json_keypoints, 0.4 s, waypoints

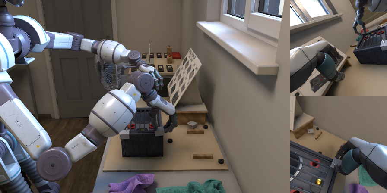R 699 -91 1011, -16 16 -98, 99 -2 -16, 26, tips 22 35 153, 34 81 154, 9 82 154. L 680 356 1033, 32 -35 -88, -58 67 -47, 58, tips 22 -18 153, 34 -97 155, 9 -97 155. Base. Camera 657 -1186 1588, -2 93 -37, 100 1 -3
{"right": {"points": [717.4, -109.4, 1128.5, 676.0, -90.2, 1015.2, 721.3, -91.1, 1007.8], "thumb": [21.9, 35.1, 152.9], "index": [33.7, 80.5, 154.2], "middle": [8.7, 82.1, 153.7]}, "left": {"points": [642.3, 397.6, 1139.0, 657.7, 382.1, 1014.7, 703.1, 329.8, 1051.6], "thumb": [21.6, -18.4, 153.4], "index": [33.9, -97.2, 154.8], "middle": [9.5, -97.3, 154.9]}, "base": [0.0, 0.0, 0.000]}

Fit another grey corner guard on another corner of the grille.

{"right": {"points": [725.3, -116.4, 1115.6, 683.0, -90.4, 1005.2, 714.2, -90.9, 997.8], "thumb": [24.9, 53.1, 147.8], "index": [32.7, 73.2, 152.4], "middle": [8.3, 76.0, 151.4]}, "left": {"points": [642.4, 397.5, 1139.1, 656.9, 382.5, 1014.5, 702.3, 329.4, 1051.2], "thumb": [21.3, -18.0, 153.4], "index": [34.0, -97.3, 154.8]}}
